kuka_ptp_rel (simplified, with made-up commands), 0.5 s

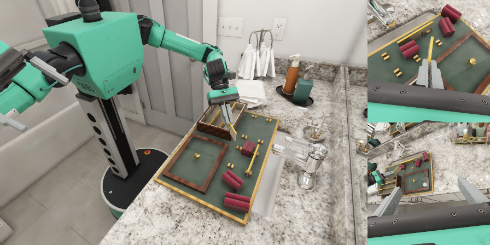R joints -6 75 60 130 -79 92 38, 403 -437 404, 71 28 -65, 9 -95 -31, 110. L joints 61 30 -64 106 -129 60 21, 649 -6 123, 50 -55 -67, -74 -67 0, 4. Torso joints 679. Base. Camera 822 -574 599, -43 65 -63, 86 50 -7

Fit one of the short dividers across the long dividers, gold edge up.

L: PTP_REL {A1 -3.78, A2 0.21, A3 0.92, A4 9.73, A5 -18.08, A6 14.78, A7 23.91}
L: GRIP(0.0)
